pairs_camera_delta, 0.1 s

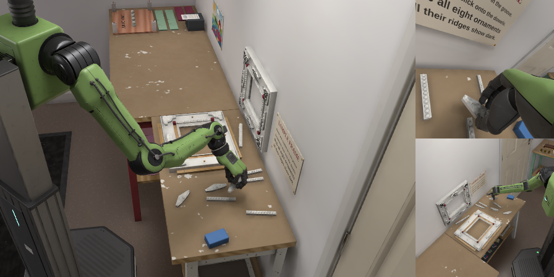R 100 161 1493, -3 78 62, 82 38 -44, 23, tips 15 28 124, 23 67 125, 6 66 125, -10 42 56. Base. Camera 1171, 3 -77 -64

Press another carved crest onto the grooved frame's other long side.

position x=+19 y=-9 z=+14 rotation rx=-0.2 ry=-7.4 rz=-6.2 grip=-14 thumb thumb_x=+1 thumb_y=+17 thumb_z=-5 index index_x=-1 index_y=-7 index_z=-2 middle middle_x=+0 middle_y=-9 middle_z=-4 ring ring_x=+0 ring_y=+0 ring_z=+1 | base forward=+0 left=+0 turn_left=+0.0
